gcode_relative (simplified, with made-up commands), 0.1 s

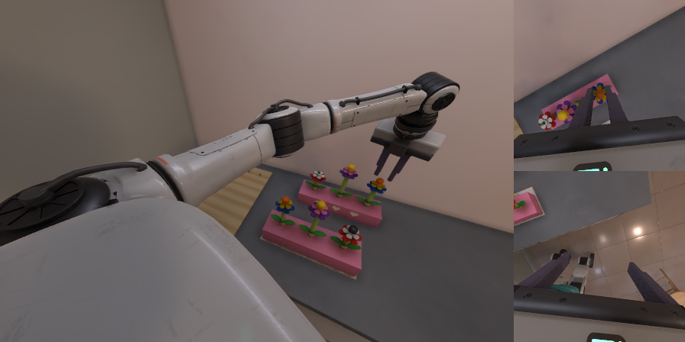R 366 -246 339, 0 0 -100, 0 -100 0, 128. L 687 146 196, 28 2 -96, 9 -100 0, 26. Base. Head 51 40. Camera 124 66 551, 48 60 -64, 78 -63 0

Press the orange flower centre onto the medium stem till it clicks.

T2 G91 G1 X0.0 Y0.0 Z0.0 A0.0 B0.0 C0.0 S0.0
